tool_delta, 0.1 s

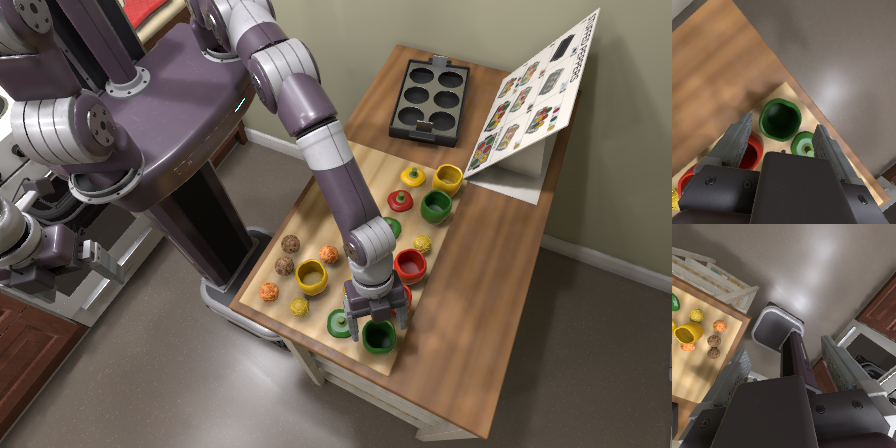R -418 530 215, 0 100 -1, -97 0 -26, 94. L 37 729 196, 7 94 -32, -97 0 -23, 80. Base. Camera 846, -5 86 50, 100 6 0

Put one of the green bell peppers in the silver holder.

R499500500 L501501504500501500500 B500500500
